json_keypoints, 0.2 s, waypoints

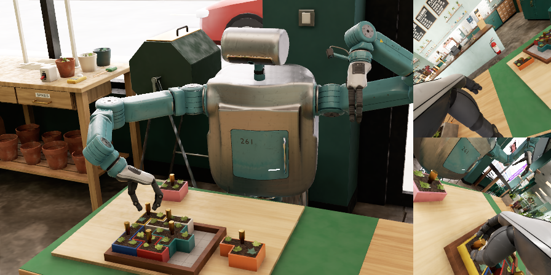R 531 -293 88, 6 11 -99, -18 98 10, 29, tips 14 25 124, 23 69 125, 6 69 125. L 383 299 344, 1 0 -100, -100 -1 -1, 96, tips 15 12 123, 21 -106 124, 4 -106 125. Base. Camera 1916 227 861, -91 -21 -36, -21 98 -6
{"right": {"points": [523.5, -306.5, 207.0, 535.7, -316.8, 85.6, 526.8, -268.7, 90.6], "thumb": [14.5, 24.6, 124.2], "index": [23.5, 68.6, 125.2], "middle": [6.4, 68.9, 125.5]}, "left": {"points": [381.9, 299.7, 463.9, 324.8, 298.8, 343.4, 440.8, 299.9, 344.3], "thumb": [15.2, 12.0, 123.1], "index": [21.2, -105.7, 124.2], "middle": [4.1, -106.2, 125.3]}, "base": [0.0, 0.0, 0.000]}

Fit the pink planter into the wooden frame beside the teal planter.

{"right": {"points": [521.5, -306.2, 231.0, 533.7, -316.5, 109.6, 524.8, -268.5, 114.6], "thumb": [14.6, 25.1, 123.9], "index": [23.5, 69.3, 125.0], "middle": [6.4, 68.8, 125.5]}, "left": {"points": [383.1, 299.0, 463.5, 325.1, 299.0, 343.5, 441.1, 299.1, 343.6]}, "base": [0.2, 0.4, 0.000]}
